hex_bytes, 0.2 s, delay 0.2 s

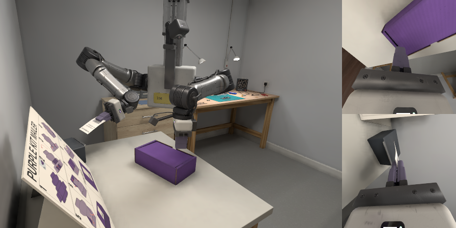R -291 283 816, -63 34 -70, -23 -94 -25, 0. L 48 305 645, 0 100 1, -8 -1 100, 0. Base. Camera 437, 1 29 96, 100 -4 0

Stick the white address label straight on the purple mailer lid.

A067597197FF80E7FBFFF800800800800800800FFD800800800
